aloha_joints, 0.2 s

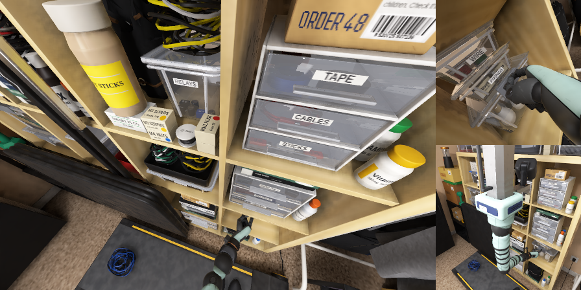R joints -7 -4 70 23 7 91, 513 -26 158, 89 36 -29, 36 -93 -4, 0, tips 33 78 94, 26 109 122, 5 40 64, -11 37 59, -27 36 55. Torso joints 100. Base. Camera 272 23 988, 61 19 -77, 30 -95 0
[-0.121, -0.074, 1.226, 0.396, 0.126, 1.587, 0.00, 0.033, 0.078, 0.094, 0.026, 0.109, 0.122, 0.005, 0.040, 0.064, -0.011, 0.037, 0.059, -0.027, 0.036, 0.055, 0.100, 0.000, 0.000, 0.000]

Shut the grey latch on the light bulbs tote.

[-0.111, -0.088, 1.241, 0.371, 0.126, 1.580, 0.00, 0.033, 0.078, 0.095, 0.026, 0.110, 0.121, 0.005, 0.040, 0.064, -0.012, 0.037, 0.059, -0.027, 0.036, 0.055, 0.100, 0.000, 0.000, 0.000]
